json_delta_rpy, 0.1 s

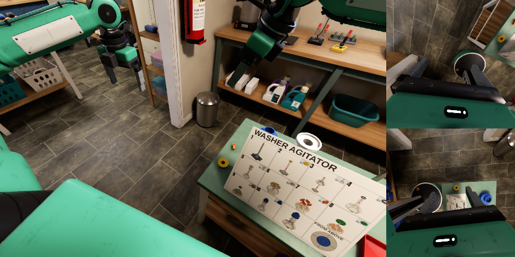R 550 82 477, 5 37 -93, 99 -13 0, 75. L 501 439 392, -1 0 -100, -1 -100 0, 110. Base. Camera 129 34 701, 63 27 -73, 39 -92 0

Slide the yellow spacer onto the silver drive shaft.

{"right": {"position": {"x": 2.1, "y": 1.1, "z": -20.5}, "rotation": {"roll": 1.6, "pitch": -0.6, "yaw": -7.6}}}
